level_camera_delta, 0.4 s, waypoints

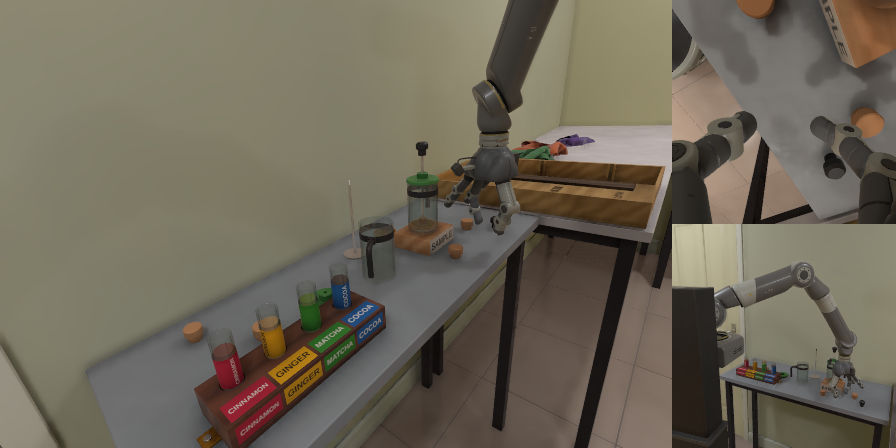R 332 321 751, 0 100 0, -25 0 97, 50, tips 0 -38 176, 30 125 157, 0 35 178, -30 125 157. Base. Camera 382, -4 36 93, 99 10 0

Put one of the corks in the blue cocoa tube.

R493483555500477500501t500499500i500500500m500500499r500500500 B500500500
